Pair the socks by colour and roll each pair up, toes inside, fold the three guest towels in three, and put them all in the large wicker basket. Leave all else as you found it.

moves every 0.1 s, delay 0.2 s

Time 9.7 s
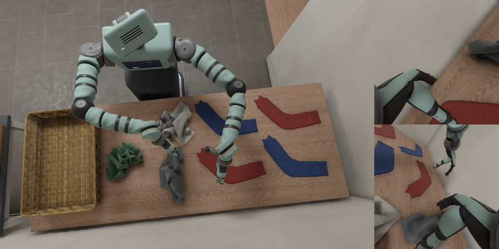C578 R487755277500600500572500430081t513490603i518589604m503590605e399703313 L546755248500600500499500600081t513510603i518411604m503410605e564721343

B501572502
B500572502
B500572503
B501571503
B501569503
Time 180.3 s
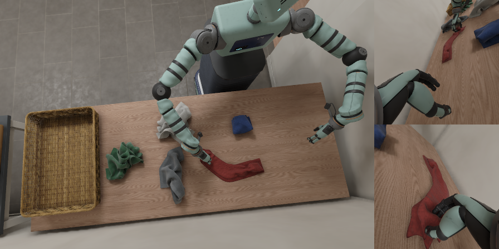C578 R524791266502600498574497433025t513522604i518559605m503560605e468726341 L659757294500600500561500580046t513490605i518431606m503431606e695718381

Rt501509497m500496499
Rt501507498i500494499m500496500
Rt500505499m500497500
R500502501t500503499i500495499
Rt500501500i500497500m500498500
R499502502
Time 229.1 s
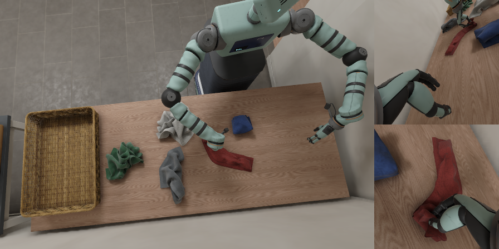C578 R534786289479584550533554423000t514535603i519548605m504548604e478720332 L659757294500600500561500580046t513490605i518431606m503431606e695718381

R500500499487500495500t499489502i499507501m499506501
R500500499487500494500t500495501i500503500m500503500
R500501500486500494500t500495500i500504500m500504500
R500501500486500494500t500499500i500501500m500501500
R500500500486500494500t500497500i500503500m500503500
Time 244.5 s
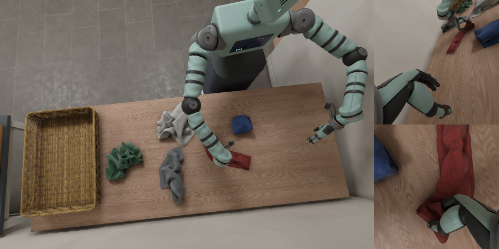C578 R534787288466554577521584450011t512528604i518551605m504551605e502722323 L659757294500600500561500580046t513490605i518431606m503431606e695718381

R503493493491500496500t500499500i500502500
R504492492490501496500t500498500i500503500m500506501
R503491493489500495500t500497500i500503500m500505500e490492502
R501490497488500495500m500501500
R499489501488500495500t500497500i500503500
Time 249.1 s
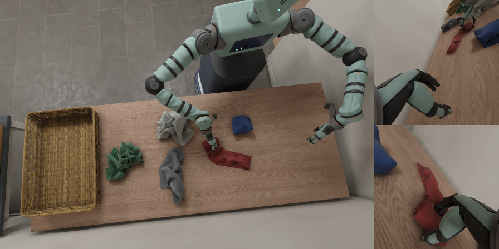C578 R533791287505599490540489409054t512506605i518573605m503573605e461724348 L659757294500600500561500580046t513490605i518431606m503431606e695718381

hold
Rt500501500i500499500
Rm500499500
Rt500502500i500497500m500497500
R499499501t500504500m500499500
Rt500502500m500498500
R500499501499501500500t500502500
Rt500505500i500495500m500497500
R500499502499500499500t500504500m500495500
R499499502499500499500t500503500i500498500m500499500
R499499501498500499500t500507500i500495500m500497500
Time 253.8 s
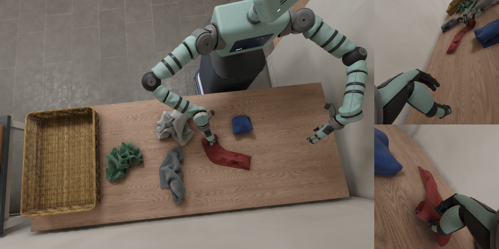C578 R531787292504600492544491411008t513530603i518551605m503552604e458719350 L659757294500600500561500580046t513490605i518431606m503431606e695718381

R498495504513498507500
R499495504513498507500
R500495503513498507500
R500496502513498507500
R500497501513498507500
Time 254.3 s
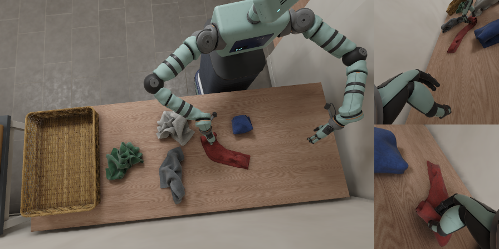C578 R530785294491598516547519414008t514530603i518551604m503552604e463713344 L659757294500600500561500580046t513490605i518431606m503431606e695718381

R500498500513498507500
R501498500512498507500
R502498499512498507500
R501499499512497507500
R501499499512497508500
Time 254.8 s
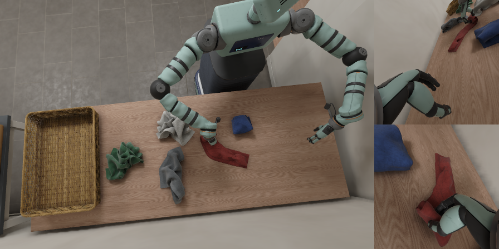C578 R530785294477589539546545424008t514530603i518550604m503552604e471713337 L659757294500600500561500580046t513490605i518431606m503431606e695718381

R501499499512498508500
R501499499512498508500
R501500499512498508500
R502500499511498508500
R504501498511498508500
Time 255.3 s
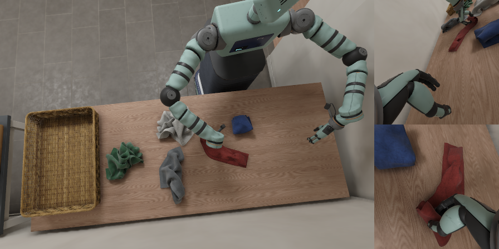C578 R530785294463573557541568439008t514531603i518550604m503551604e483714329 L659757294500600500561500580046t513490605i518431606m503431606e695718381

R504502497512498508500
R505503497512499508500
R505504498511499508500
R505502498508499507500
R503501499506499505500
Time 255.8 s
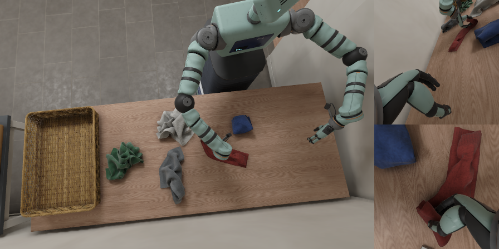C578 R532786292451552570530585458008t514531603i518550604m503551604e500718323 L659757294500600500561500580046t513490605i518431606m503431606e695718381

hold
R500499501
hold
hold
hold
Rt500506499
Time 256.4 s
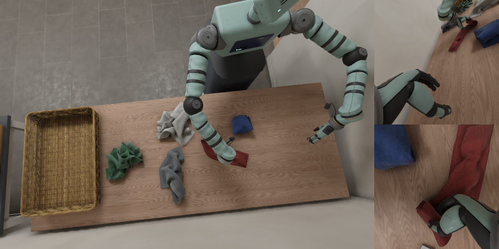C578 R533786292448546572527589463007t514531603i518550604m503551604e506720322 L659757294500600500561500580046t513490605i518431606m503431606e695718381

R500498501499499499500t500503499i500498499m500499500
R500497500497499499500t499497501i500502501m500502501
R500497500496500498500t499493501i500505501m500504501
R501497500496500497500t499493501i500505501m500504501
R501497499495500496500t500492501i500505500m500504500
R502496498495500496500t500496500i500503500
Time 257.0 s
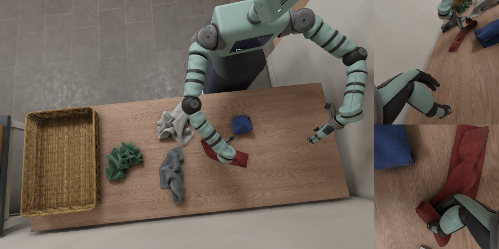C578 R533786291449551569530586459017t513525604i518554605m503554605e503719323 L659757294500600500561500580046t513490605i518431606m503431606e695718381

R504495496494500496500t500497500i500502500m500503500
R505494493492500495500i500502500
R506492492491500493500e494493501
R505490493490500492500t500498500i500503500m500502500e490492502
R502490497490500492500i500502500
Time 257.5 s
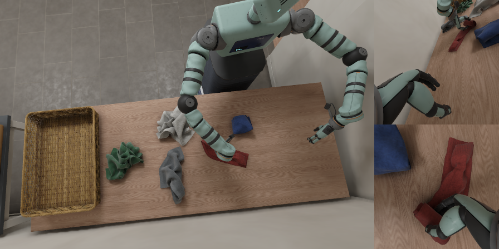C578 R536784287455565562538576448025t513521604i518558605m503558605e498716324 L659757294500600500561500580046t513490605i518431606m503431606e695718381

R500490501489500493500t500497500i500502500m500503500
R498488503489500492500t500497500i500502500m500503500
R497487504490500492500t500497500i500502500
R496488505489499492500t500496500i500504500m500503500
R496488505489499491500t500497500i500503500
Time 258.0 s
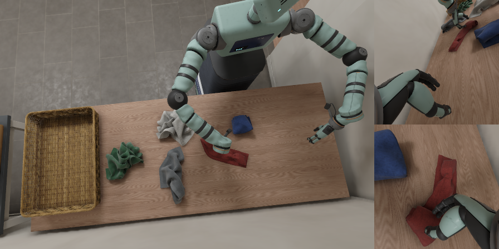C578 R537779286465582546548558434031t512517604i518561605m503562605e486712328 L659757294500600500561500580046t513490605i518431606m503431606e695718381

R496489506489499491500t500496500i500504500m500504500
R496491506489499492500i500502500m500502500
R496494506489499492500t500496500i500504500m500504500
R496496507489499491500t500498500i500502500m500502500
R495497508490499491500t500496500i500504500m500504500
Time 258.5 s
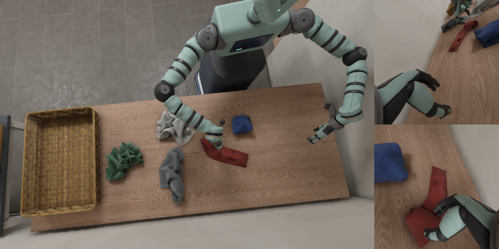C578 R535775288479594526557533425040t512513604i518566605m503566605e472709336 L659757294500600500561500580046t513490605i518431606m503431606e695718381

R494497509490500491500t501498500i500502500m500502500
R493498510489500491500t501496500i500504500m500504500
R492499511489499492500t500498500i500502500m500502500
R491498512489499492500t500496500i500504500m500504500
R492498512490499492500t500498500i500502500m500502500
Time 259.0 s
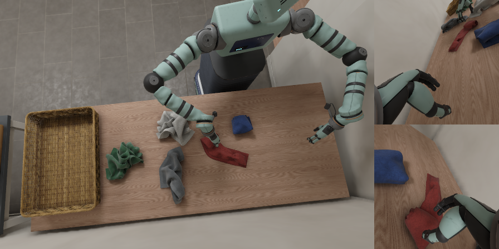C578 R532775292495600505562507422049t513509604i518570605m503570605e460709347 L659757294500600500561500580046t513490605i518431606m503431606e695718381

R493499511492499493500t500497500i500503500m500503500
R495499508494500495500
R498499505497500497500
hold
hold
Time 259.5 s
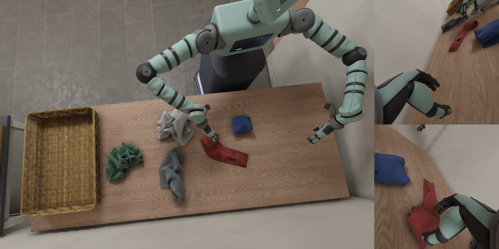C578 R530774296506599492562490423055t513506604i518574605m503574605e454707356 L659757294500600500561500580046t513490605i518431606m503431606e695718381

hold
R501501498498501499500t500498500i500502500m500502500
R504505494496503497500
R506509493494504496500t500496500i500503500m500504500
R505511492493505495500
R503513495492504494500
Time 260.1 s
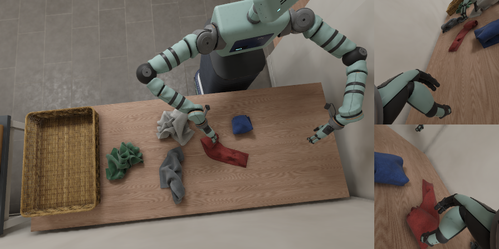C578 R531776294509599488560485421058t513504604i518575605m503575605e454712355 L659757294500600500561500580046t513490605i518431606m503431606e695718381

R501514499491501494500
R500513501492500495500
R500512502494500496500
R500511501
R500509500
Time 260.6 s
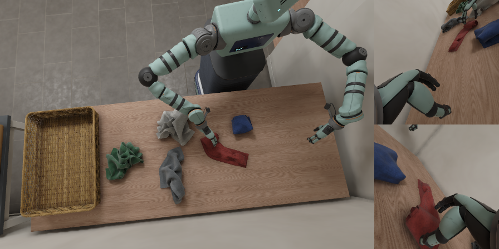C578 R532784292518595474554468422063t513502604i518577605m503578605e453724359 L659757294500600500561500580046t513490605i518431606m503431606e695718381

R501505500
R501502500t500501500i500499500m500499500
R500501500499500500500
R500500501t500503500i500497500m500497500
R501499501499500499500t500504500m500499500
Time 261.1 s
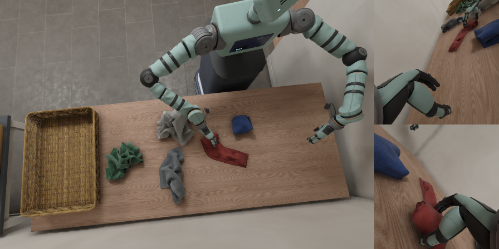C578 R533788291519594472554466423063t513502604i518577605m503577605e453728359 L659757294500600500561500580046t513490605i518431606m503431606e695718381

R501499501499500499500t500509500i500495500m500497500
R500499501498500499500t501513500i500492500m500496500
R500499501498500499500t501512500m500495500
R500499501498500499500t501510499i500492499m500494499
R500499501498500499500t500509499i500493500m500493500
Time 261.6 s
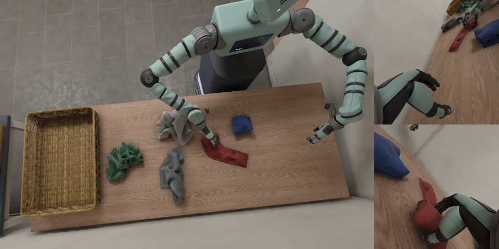C578 R533789291521593470554463424047t513512604i518570605m503573605e453730360 L659757294500600500561500580046t513490605i518431606m503431606e695718381

Rt500508499i500493500m500493500
R500499501499500499500t500507499i500494500m500494500
R500499501498500499500i500495499m500494499
R500499501498500499500i500496499
R500499501499500499500t499500500i500498500m500497500
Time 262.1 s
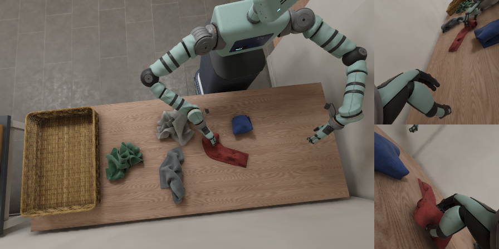C578 R533789291522592467553460425026t514523603i518560605m503564605e453732362 L659757294500600500561500580046t513490605i518431606m503431606e695718381

R499500502499500499500t500501500i500498500m500498500e501501499
Rt500504499i500497499m500497500
R500499501499500499500t500505499i500496499m500497500
Rt500506499i500496499m500497500
R500499501499500500500m500497500
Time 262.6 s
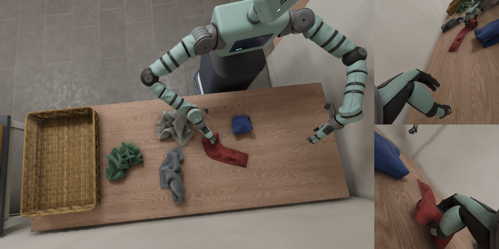C578 R533789291524591465552458426019t513526603i518556604m503559604e453733362 L659757294500600500561500580046t513490605i518431606m503431606e695718381

R500499501498500500500t500504500i500497500
R499499501498500499500i500497500m500497500
R499499502t500504500i500497500
R500499502499500499500t500504499i499496500m500497500
Rt500505498i499496499m500497499
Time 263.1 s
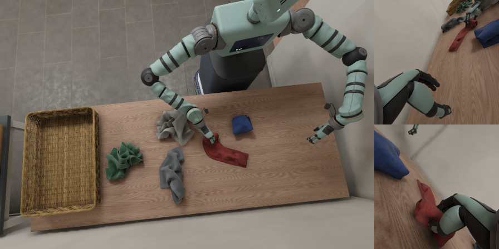C578 R533790291525590463552456427012t514530603i518553604m503556605e452735364 L659757294500600500561500580046t513490605i518431606m503431606e695718381

R500500501i500495499m500496499
R499500502499500499500t500505499
Ri500496499
hold
R500499501499500500500i499495499
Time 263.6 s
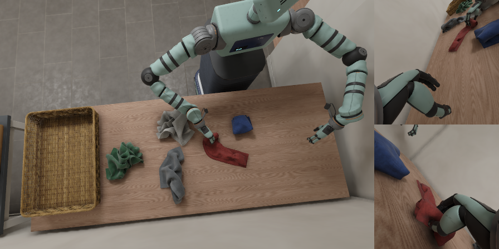C578 R533790291527589462551454427008t514531603i518551604m503554604e452737365 L659757294500600500561500580046t513490605i518431606m503431606e695718381

Ri500495499m501497500
Rt500506498
Rm500496499
Ri500495498
hold
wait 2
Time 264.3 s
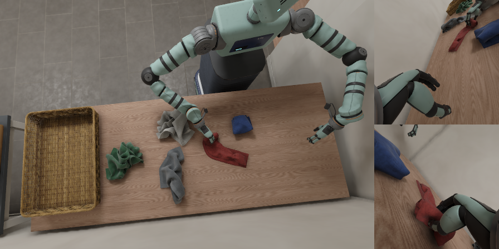C578 R533790291527588461551453428007t514532603i518550604m503553605e452737366 L659757294500600500561500580046t513490605i518431606m503431606e695718381

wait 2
R501497501502500502500
R501495500505499503500
R501494500508498505500
R502492500511498507500
R502492499511498508500
R501493499511497508500
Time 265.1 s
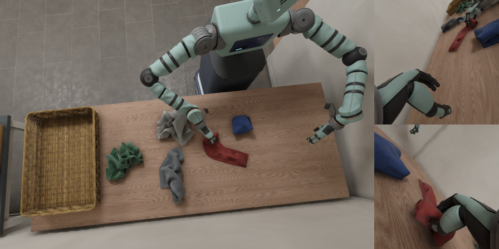C578 R533788291520594473556466424007t514532603i518550604m503552605e454727358 L659757294500600500561500580046t513490605i518431606m503431606e695718381

R501493499511497509500
R502493499511498509500
R503494500511498508500
R503495500511498508500
R503495500511498509500
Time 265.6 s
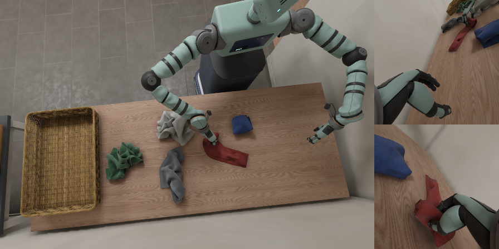C578 R533786291505600493563491423007t514532603i518550604m503552605e459713348 L659757294500600500561500580046t513490605i518431606m503431606e695718381

R503495499511498509500
R503496499511498509500
R503496500511499509500
R503497500511499509500
R503497499510498509500
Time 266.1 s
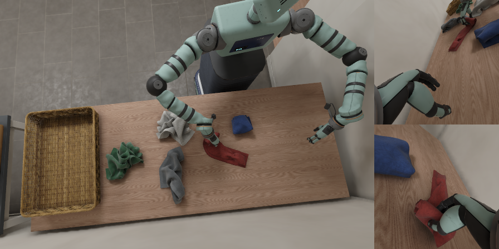C578 R534785291488598514564518426007t514531603i518550604m503552604e467709340 L659757294500600500561500580046t513490605i518431606m503431606e695718381

R502498499510498509500
R502498500510498509500
R503498500510498509500
R503498499510498509500e524499485
R502499499510498510500
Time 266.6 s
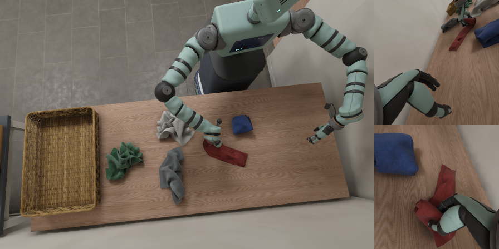C578 R535784290470590532562543434007t514531603i518550604m503551604e477708332 L659757294500600500561500580046t513490605i518431606m503431606e695718381

R502499500509497510500
R502499500509497510500
R502499500509498510500
R503500500510498510500
R503501499509498510500
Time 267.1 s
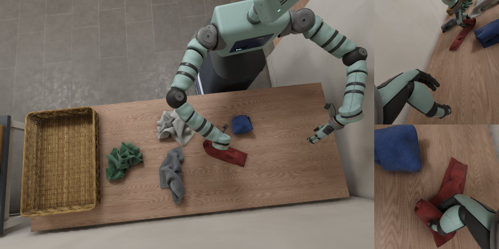C578 R536784290453576546554566447007t514531603i518550604m503551604e490708326 L659757294500600500561500580046t513490605i518431606m503431606e695718381

R502502500509498510500
R502502500509498510500
R502503500509498510500
R502504500508498509500
R501503501507499508500
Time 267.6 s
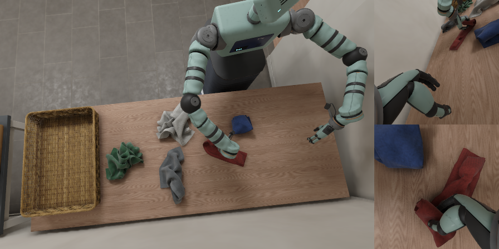C578 R537785290438555556541583463006t514531603i518550604m503551604e506713322 L659757294500600500561500580046t513490605i518431606m503431606e695718381

R500501501505499506500
R500500501
hold
hold
hold
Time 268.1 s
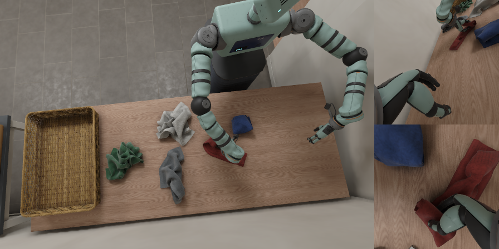C578 R537786289433546559534589470006t514531603i518550604m503551604e514716321 L659757294500600500561500580046t513490605i518431606m503431606e695718381

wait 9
R499498501
R498498499500499500500
R498499497499497499500
R497499496498497498500
R497498496498497498500
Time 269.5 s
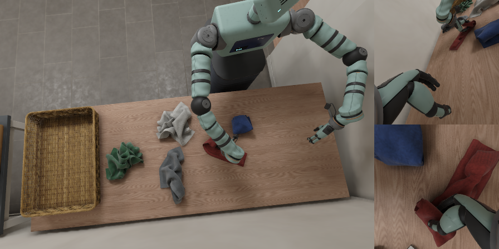C578 R537786288432546557536589470006t514531603i518550604m503551604e514716321 L659757294500600500561500580046t513490605i518431606m503431606e695718381

R497498496498497499500
R498499497499497499500
R499499498499498499500
hold
hold
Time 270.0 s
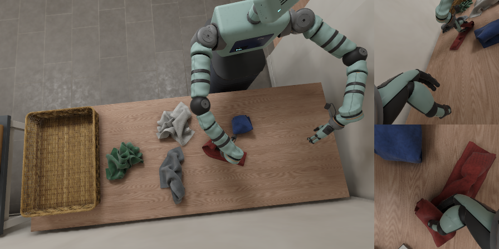C578 R536786286431550552539587470006t514531603i518550604m503551604e514716321 L659757294500600500561500580046t513490605i518431606m503431606e695718381

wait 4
R499498501500500499500
Rt500504499i500497500m500499500
R499498501499501499500t499497501i500502501m500502501
R500498501499501498500t499492501i500505501m500504501
R500497501499500498500
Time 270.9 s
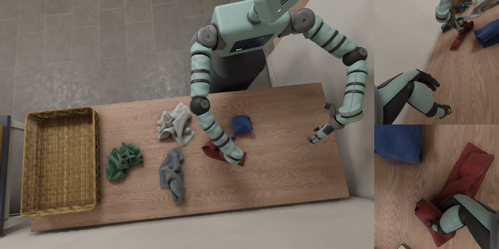C578 R536786285431550552540586469007t514531603i518550605m503551604e513716321 L659757294500600500561500580046t513490605i518431606m503431606e695718381

R500497500498500497500t499491500i500507500m500505500
R501496499497500497500t500496500i500503500m500502500
R503495499497500496500t500496500i500504500m500503500
R505494497496500494500m500502500
R507493495494500492500m500502500
